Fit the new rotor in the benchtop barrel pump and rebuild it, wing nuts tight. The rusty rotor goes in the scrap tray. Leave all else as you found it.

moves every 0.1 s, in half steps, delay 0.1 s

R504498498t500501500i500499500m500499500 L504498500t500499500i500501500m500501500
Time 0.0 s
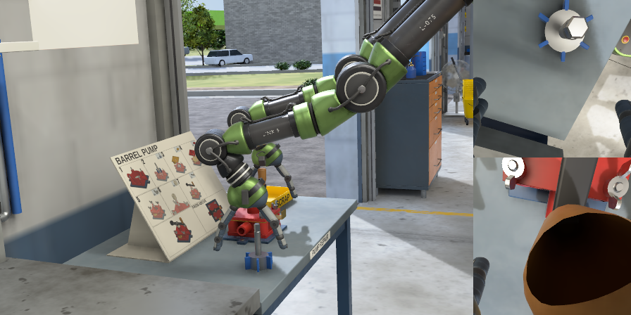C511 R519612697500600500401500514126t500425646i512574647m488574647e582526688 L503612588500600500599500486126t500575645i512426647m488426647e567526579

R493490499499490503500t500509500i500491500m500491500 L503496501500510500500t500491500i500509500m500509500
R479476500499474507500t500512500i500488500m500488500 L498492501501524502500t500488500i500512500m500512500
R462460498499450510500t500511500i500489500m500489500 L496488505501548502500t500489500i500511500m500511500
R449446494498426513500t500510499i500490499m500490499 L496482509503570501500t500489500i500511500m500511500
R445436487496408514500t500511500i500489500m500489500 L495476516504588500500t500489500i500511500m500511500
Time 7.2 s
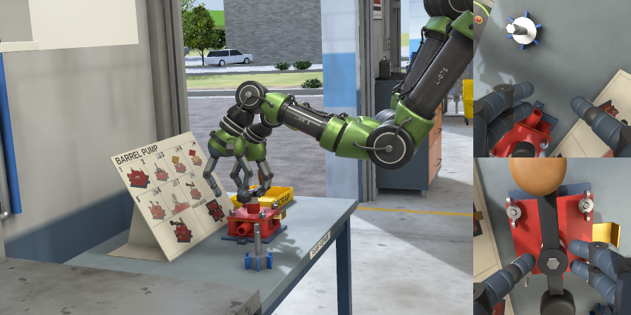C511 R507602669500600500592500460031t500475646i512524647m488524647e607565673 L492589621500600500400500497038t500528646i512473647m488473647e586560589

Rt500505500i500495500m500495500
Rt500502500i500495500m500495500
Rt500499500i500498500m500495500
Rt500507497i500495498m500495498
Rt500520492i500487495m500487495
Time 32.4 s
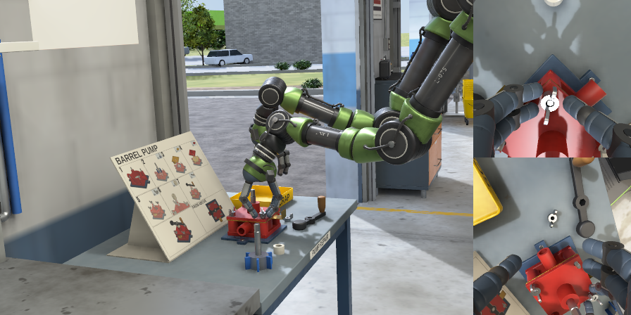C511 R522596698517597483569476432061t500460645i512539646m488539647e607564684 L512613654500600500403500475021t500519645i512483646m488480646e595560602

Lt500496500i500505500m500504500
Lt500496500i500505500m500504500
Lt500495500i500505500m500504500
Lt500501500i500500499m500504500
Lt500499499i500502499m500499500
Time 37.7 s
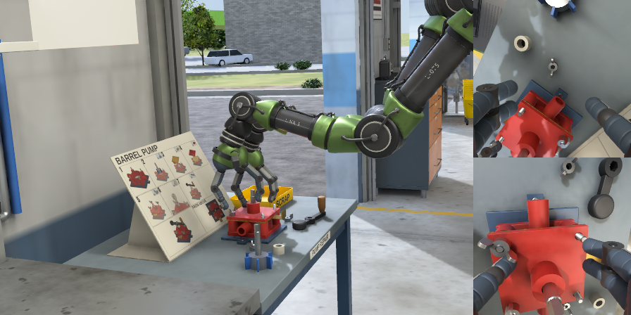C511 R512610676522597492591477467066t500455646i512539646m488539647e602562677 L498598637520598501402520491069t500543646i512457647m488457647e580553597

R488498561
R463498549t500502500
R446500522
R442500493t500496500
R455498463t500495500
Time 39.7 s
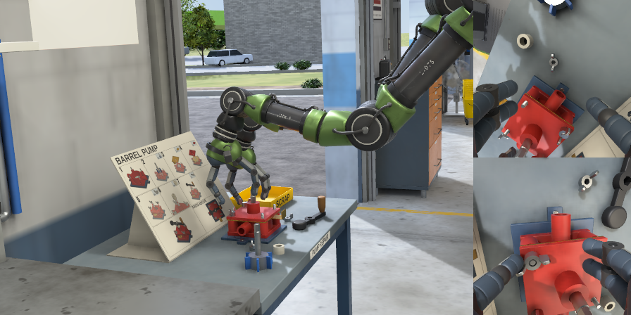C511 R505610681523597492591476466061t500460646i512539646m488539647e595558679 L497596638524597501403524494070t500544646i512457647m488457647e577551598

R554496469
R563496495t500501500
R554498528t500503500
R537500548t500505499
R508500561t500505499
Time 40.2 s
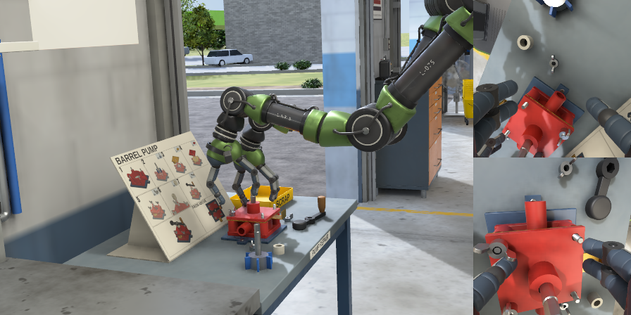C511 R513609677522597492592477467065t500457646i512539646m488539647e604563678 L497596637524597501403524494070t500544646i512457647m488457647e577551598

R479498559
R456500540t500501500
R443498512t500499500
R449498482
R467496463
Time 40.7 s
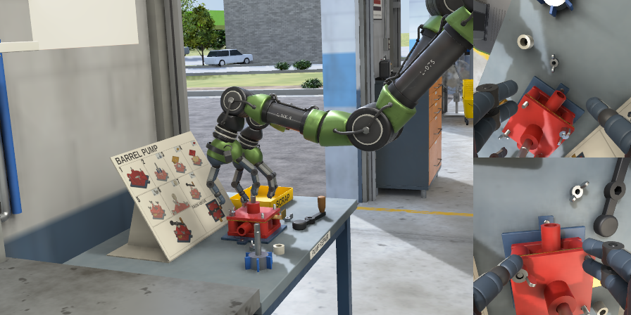C511 R508610685523597492591476467060t500461645i512539646m488539647e597559680 L497596638524597501403524494070t500544646i512457647m488457647e577551598

R486496457
R501496463
R506496477
R505498488
hold
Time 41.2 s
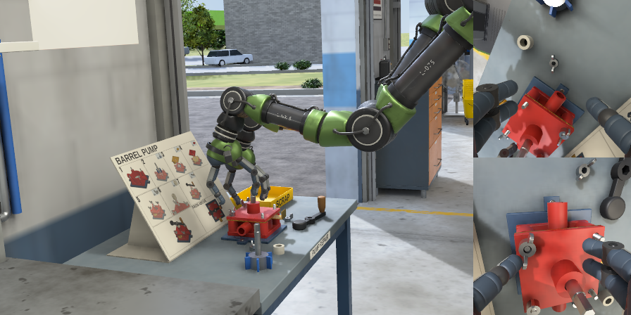C511 R505609679523597492591476467061t500461645i512539646m488539647e595558678 L497596637524597501403524494070t500544646i512457647m488457647e577551598

hold
hold
hold
R504498498
hold
hold
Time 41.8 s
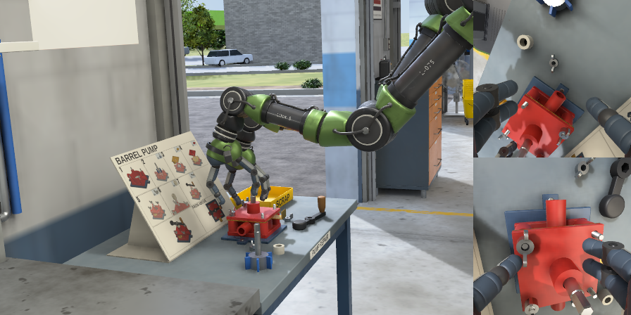C511 R505609678522597492591476467061t500461645i512539646m488539647e596558678 L497596637524597501403524494070t500544646i512457647m488457647e577551598

R504498498
hold
hold
hold
hold
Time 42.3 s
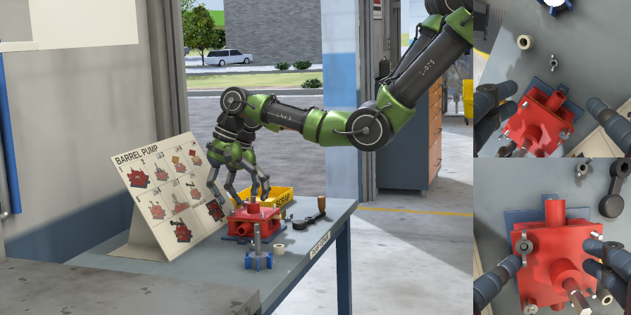C511 R506609678522597492591476467061t500461645i512539646m488539647e596558678 L497596637524597501403524494070t500544646i512457647m488457647e577551598

R491502512501500502500t500504500i500496500m500496500
R479506525501500506500t500505500i500495500m500495500
R474512532506500515500i500495500m500495500
R476514531508500523500t500505500i500495500m500495500
R488516520513500532500t500504500i500495500m500495500
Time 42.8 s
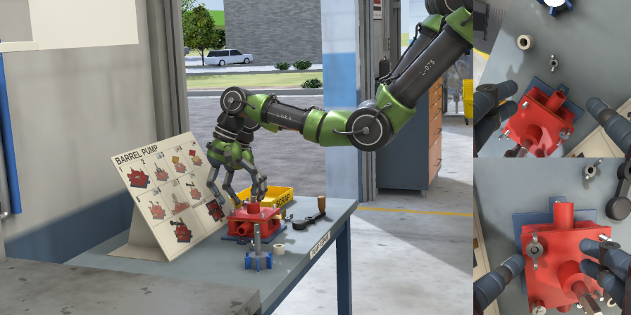C511 R503610681520598493592479467053t500465645i512535647m488535647e595558679 L497596637524597501403524494070t500544646i512457647m488457647e577551598

R497514511514500538500t500504500i500495500m500495500
R503510501512500530500t500504500i500495500m500495500
Rt500504500i500495500m500495500
Rt500504500i500495500m500495500
R502500499t500504500i500495500m500495500
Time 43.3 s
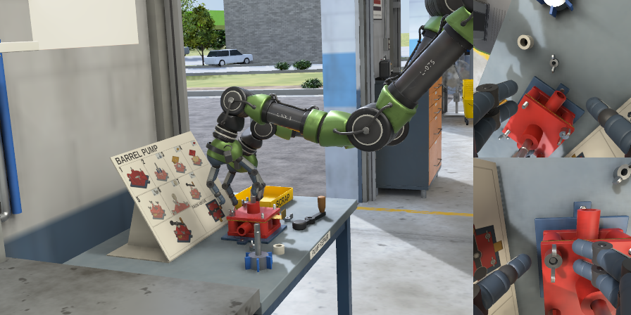C511 R501613684501600500594499466040t500470645i512528647m488528647e604563678 L497595637524597501403524494070t500544646i512457647m488457647e577551598

R502500499t500504500i500495500m500495500
Rt500504500i500495500m500495500
Rt500504500i500495500m500495500
Rt500504500i500495500m500495500
Rt500504500i500495500m500495500
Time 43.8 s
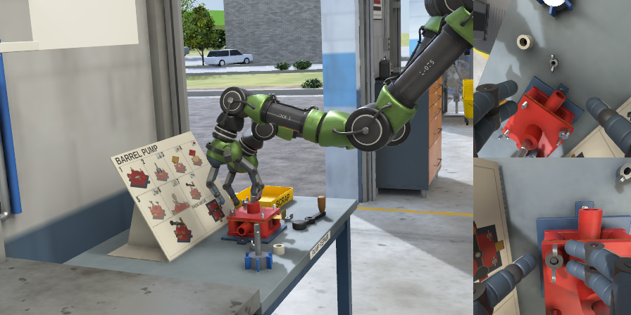C511 R501613684500600500594500466027t500476645i512521647m488521647e604563678 L497596637524597501403524494070t500544646i512457647m488457647e577551598

Rt500504501i500495500m500495500
Rt500504501i500495500m500495500
Rt500504500i500495500m500495500
Rt500506500i500495500m500495500
Rt500506500i500495500m500495500
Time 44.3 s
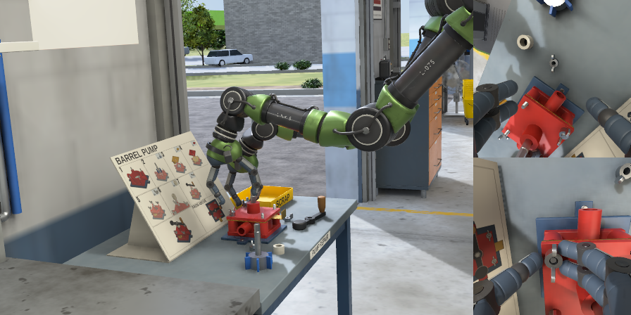C511 R501613684500600500594500466013t500483646i512513647m488513647e604563678 L497596637524597501403524494070t500544646i512457647m488457647e577551598

Rt500501500i500499500m500494500
Rt500505497i500496498m500496498
R502498499t500510495i500492496m500492496
R502496499t500511495i500491496
R502490499
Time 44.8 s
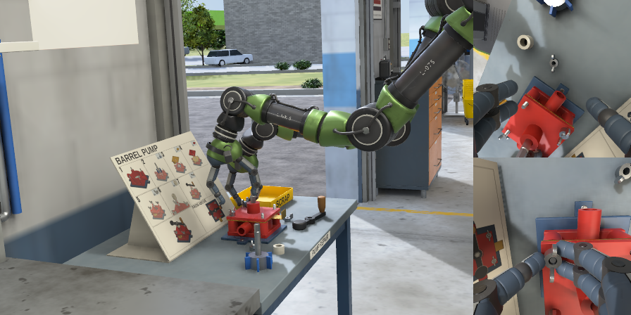C511 R501613684500600500594500466007t500486645i512511646m488510646e604563678 L497596637524597501403524494070t500544646i512457647m488457647e577551598

R502486499 L504498503500502500500
R502480499i500491497m500493497 L510498515500512500500
R503476501 L518498533500524500500
R508472514500508500500 L529500557500534500500
R514474531500518500500 L536502579502538499500
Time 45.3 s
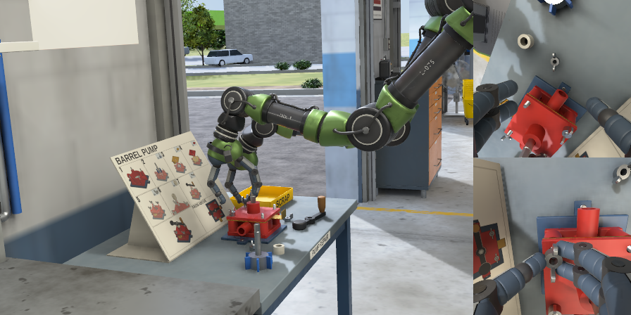C511 R501610684500600500594500466007t500486645i512511647m488510646e604563678 L498596640524597500403524501070t500544646i512457647m488457647e578550600

R524492557500526500500 L541508589502540499500
R532518576500530500500 L541514589500540500500
R535546586500530500500 L536520576500542500500
R533564582500530500500 L530526559500540500500
R527572567500530500500 L519530535
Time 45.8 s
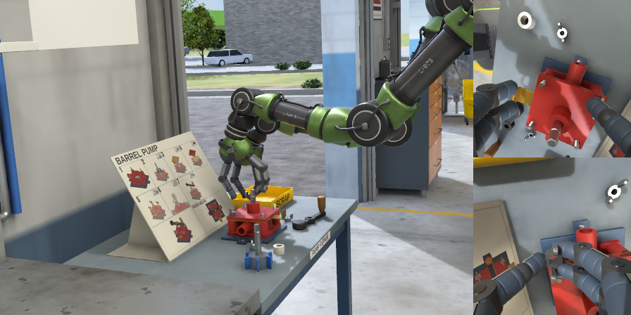C511 R505611694500600500588500452007t500486645i512511647m488510646e606565681 L504598655523597494406524524070t500544646i512457647m488457647e579549606

R521572548500530500500 L511532517502516499500
R514566526501522502500 L505524504
R507560512
R504548503
R502534499
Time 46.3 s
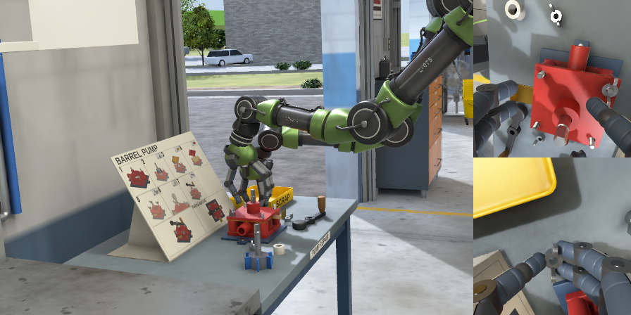C511 R508626704500600500578500438007t500486645i512511647m488510646e609565683 L507603660523597491410525536070t500544646i512457647m488457647e580549607

R502518499
R504508498
hold
hold
hold
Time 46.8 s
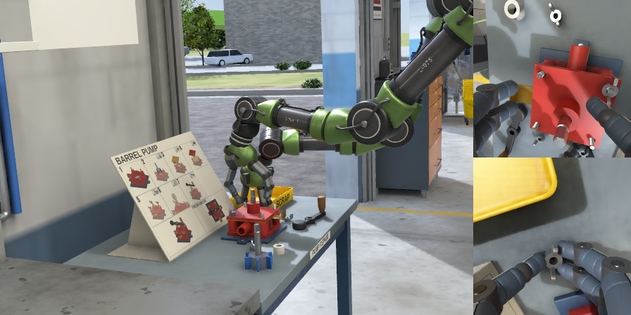C511 R509629704499600500578500437007t500486645i512511647m488510646e609565683 L507603660523597491410525536070t500544646i512457647m488457647e580549607

hold
L503498496
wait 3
R502498499t500507498i500493497m500495498 L501514497
R502496499t500502499i500498499m500498499 L501530497
R502494499t500499500i500501500m500501500 L502540499
R501488497t500498500i500502500m500502500 L501538506
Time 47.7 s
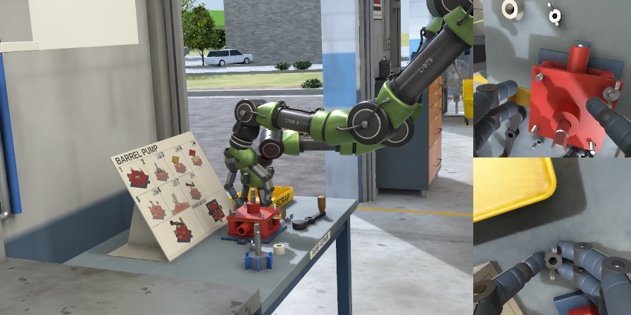C511 R509629704500600500578500437008t500485645i512512647m488510646e609565683 L506606659523597491410525536070t500544646i512457647m488457647e580549607

R501478497t500497500i500503500m500503500 L497526515
R501468497t500496500i500504500m500504500 L491514525
R502462499t500493500i500509500m500510500 L474504528
R504460498t500496500i500507500 L460502526
R515458494506494506500m500506500 L448500505t500504500
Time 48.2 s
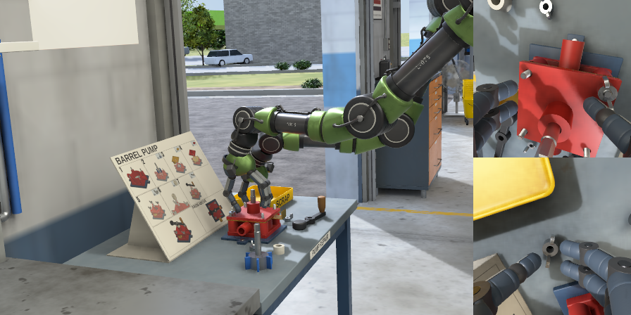C511 R509624704499600500578501437024t500478645i512520647m488519647e609566683 L504610663523597491410525536067t500541646i512457647m488457647e576543611

R529452487510488515500t500499500 L448498480
R558448473514484522500 L465498453t500505500
R586444461516482525500 L491496437t500504499
R608450451517482527500 L524494439499500503500
R619458447517482527500 L550496455
